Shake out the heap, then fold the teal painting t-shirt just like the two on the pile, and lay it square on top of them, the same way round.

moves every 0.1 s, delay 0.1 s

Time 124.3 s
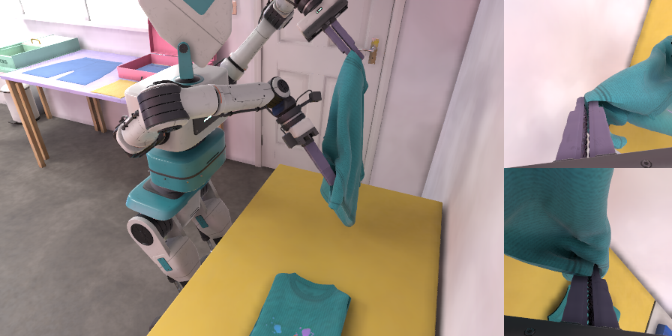C532 R550628439556573462509449415003e456568417 L567566484561562451424563485004e521554586

R507484501490484503500 L491504512497493506500
R509484502490484503500 L490503513497493505500
R510484501490485503500 L489503513497492505500
R512484502490485503500e498494503 L489503513497492505500
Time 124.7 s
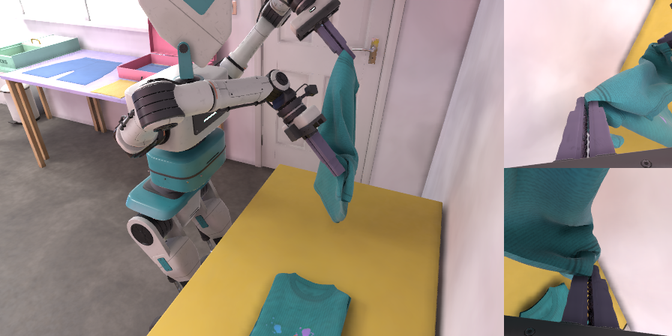C532 R554621440561571465531437428003e454566416 L563567490561565455421556473004e519553590

R513484502490485503500 L489504513497493506500
R514483503490485503500 L488504513497493506500
R514483503490484503500 L488503512497492505500
R514484503490484503500 L487502511497492505500e491495506
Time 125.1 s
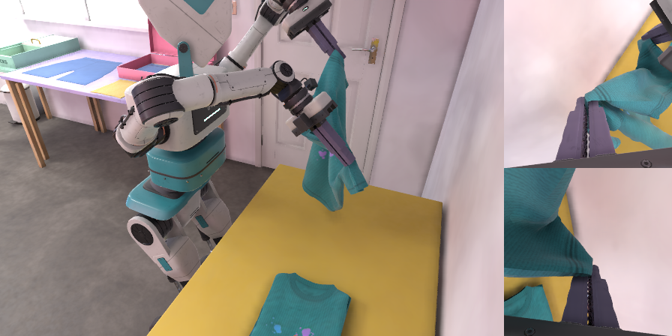C532 R559613441566568469548430448003e454565417 L558569496561568459421547461004e517552593

R514484503490485502500 L487503511497493506500
R515484504490485502500 L487503512498493506500
R515485505490484503500 L488504511498492506500
R514486505489484503500 L488503510497492505500
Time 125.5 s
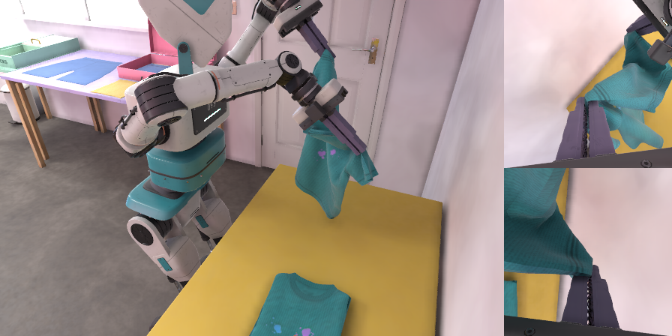C532 R566606442570567475561426472003e455565418 L552570501560571463423539450004e514550596

R513486506489484503500 L488503509497492505500
R513487506490485503500 L488504508497493505500
R512488506490485503500 L488504507497493505500
R511489507490487501500 L488503507498493505500
